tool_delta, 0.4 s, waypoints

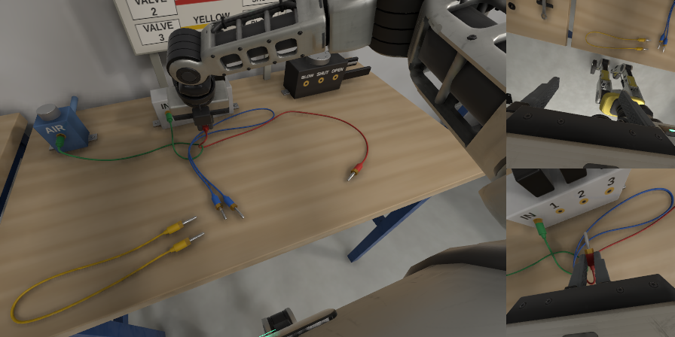R -114 358 419, -9 93 36, 97 0 23, 14. L -315 84 -21, 0 100 0, 94 0 34, 110. Base. Head -20 52. Camera 435, 0 78 62, 100 0 0

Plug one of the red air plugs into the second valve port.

R522499523505500488486 L500500500 B500500500
